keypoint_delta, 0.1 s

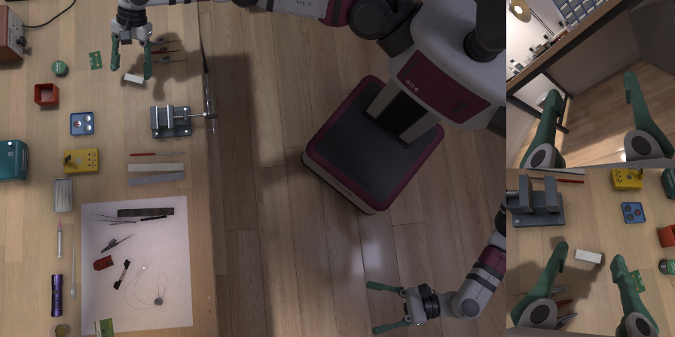R -306 1001 459, -18 75 -63, -96 0 27, 71. L 312 1161 -132, -100 9 -4, -1 31 95, 100. Camera 1822, 0 98 20, 100 0 0

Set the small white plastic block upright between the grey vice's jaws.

R498517496500501500500501500 L500500500
